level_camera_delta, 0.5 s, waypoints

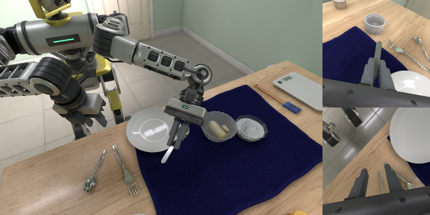R -203 408 335, 11 97 22, 99 -9 -11, 36. L 29 429 272, -37 59 -72, -86 6 50, 11. Camera 525, -1 72 70, 100 2 0

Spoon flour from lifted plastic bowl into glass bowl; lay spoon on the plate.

R553471503528549493500 L428490577482518512498
